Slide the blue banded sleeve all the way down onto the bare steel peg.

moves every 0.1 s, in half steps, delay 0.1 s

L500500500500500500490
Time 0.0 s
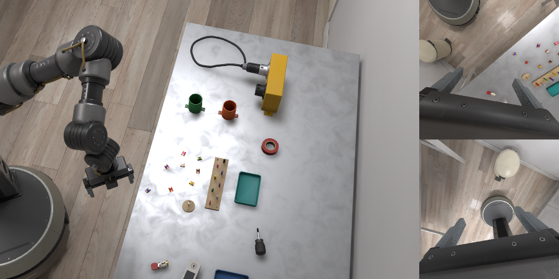C561 R349825340500600500408500460110e288728358 L447837395500600500592500540110e443750455

L503504504498504502500
L508512509493512505483
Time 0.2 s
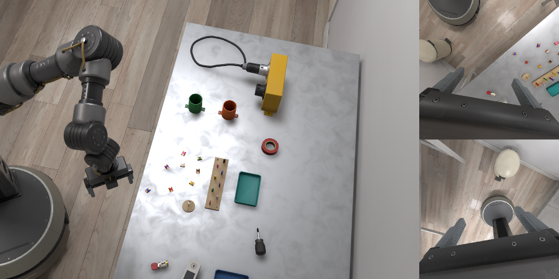C561 R349825340500600500408500460110e288728358 L448838395500600500592500539101e443750455

L517522515487522509500
L525530522486528511490
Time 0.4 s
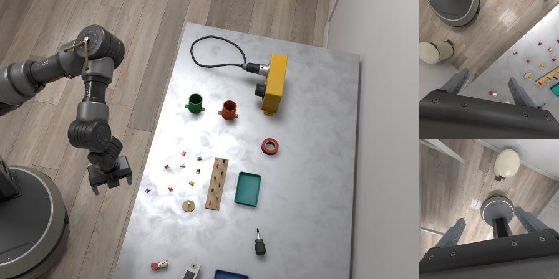C561 R349825340500600500408500460110e288728358 L449839396497600497594504534089e444752457

L527536525484530513500
L530540527482532512490
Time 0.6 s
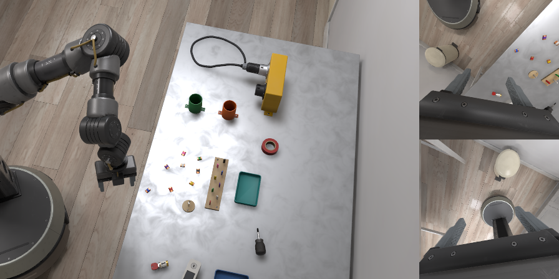C561 R349825341500600500408500460110e288728358 L451843399492599492597509523079e446757463

L530542529480532510500
L530542529480530510490
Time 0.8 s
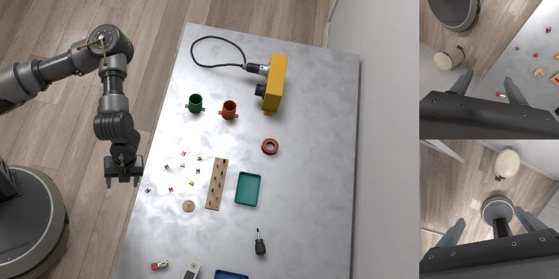C561 R349825340500600500408500460110e288728358 L455847402486598486598515511069e448764469

L530540527479530508500
L527540525479530508489e504550534
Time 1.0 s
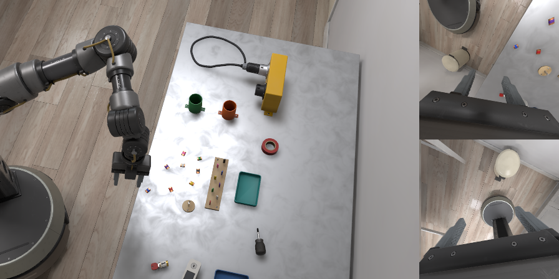C561 R349825340500600500408500460110e288728358 L458851405481596480598519499059e450772475

L527542523479530506500e500538533
L527540523476530505490e499536527
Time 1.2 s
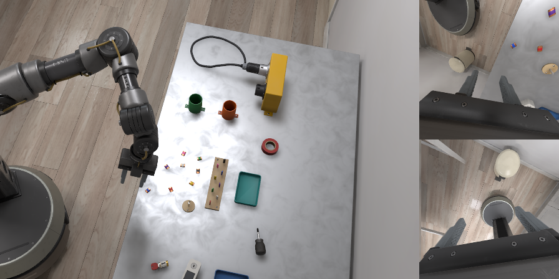C561 R349825341500600500408500460110e288728358 L461856408475594475597522486048e450778479

L525540524476530505500
L525538524474528505490
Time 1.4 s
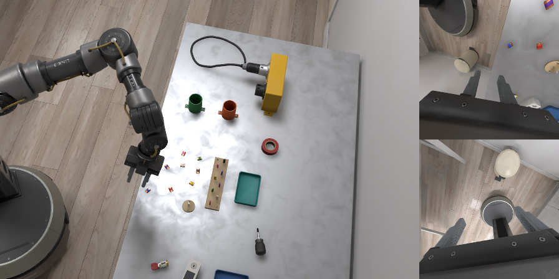C561 R349825340500600500408500460110e288728358 L464860410470591470594522474038e450782482

L525538524474528503500
L525540522474526503500
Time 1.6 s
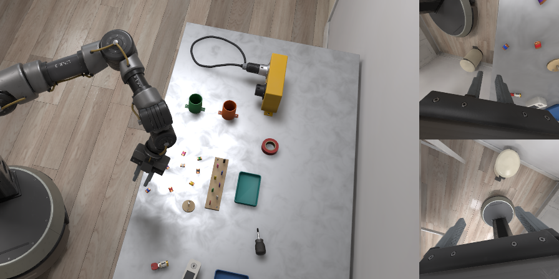C561 R349825340500600500408500460110e288728358 L466864412465587465590521462028e450785483

L523540522474526501500
L522540520472526501500
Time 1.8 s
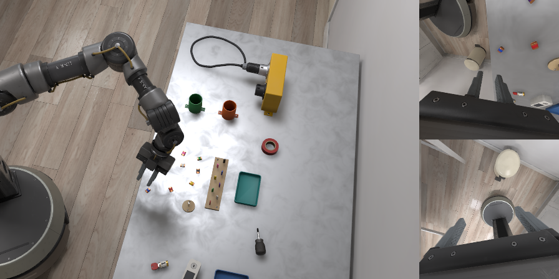C561 R349825340500600500408500460110e288728358 L469868415461583460586518452028e451788484

L520536519472524501500
L517532515471522499500
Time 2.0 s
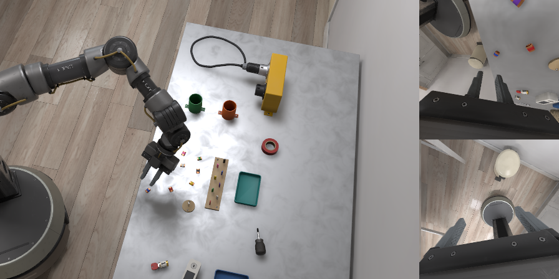C561 R349825340500600500408500460110e288728358 L471872417456578456581512442028e451791483

L512524512475520499500
L510516508480516500500e507498482
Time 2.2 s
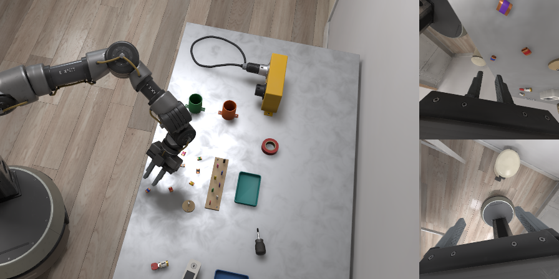C561 R349825340500600500408500460110e288728358 L473876418453573451576506435028e452794482

L505508505485510499500
L502502500
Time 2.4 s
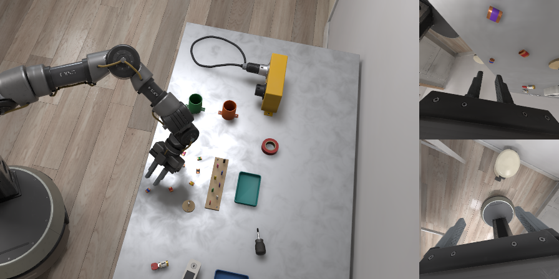C561 R349825340500600500408500460110e288728358 L474877419450570449572502431028e453794480

hold
L500500500
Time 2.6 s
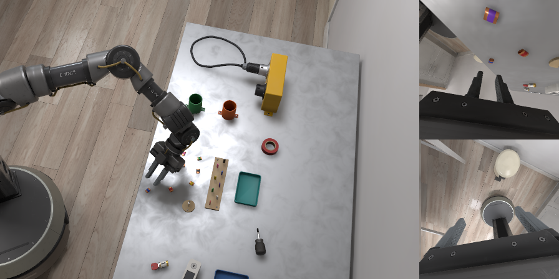C561 R349825340500600500408500460110e288728358 L474877419450569448571500430028e453795480

hold
hold
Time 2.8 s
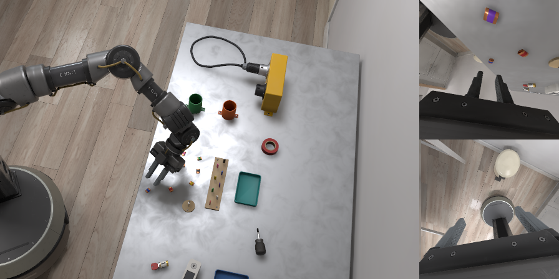C561 R349825340500600500408500460110e288728358 L474877419450569448572500430028e453795480

L493518493
L487534486500502500500
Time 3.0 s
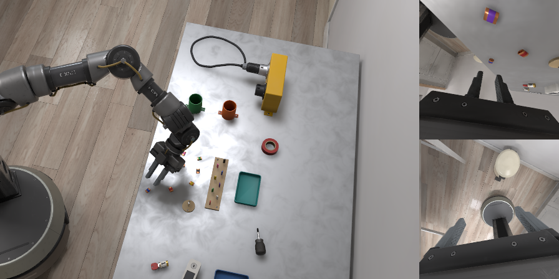C561 R349825340500600500408500460110e288728358 L474878419450570448572500430028e453795480

L485540485
L487536486
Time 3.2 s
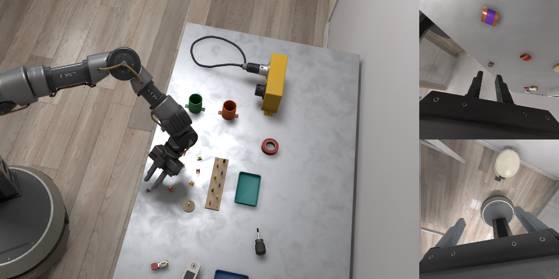C561 R349825340500600500408500460110e288728358 L473881418450569449571500430028e453796479

L490528492500500500500
L495522495
